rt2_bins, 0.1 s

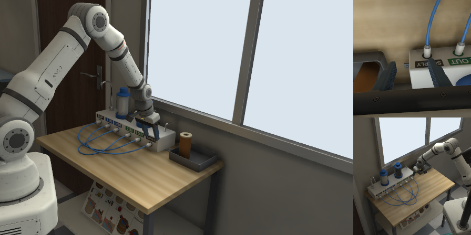R 594 309 98, 30 14 -94, -41 91 0, 57. Camera 134 -813 616, 43 84 -33, 90 -43 8

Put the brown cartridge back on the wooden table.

0 137 114 139 128 128 128 80
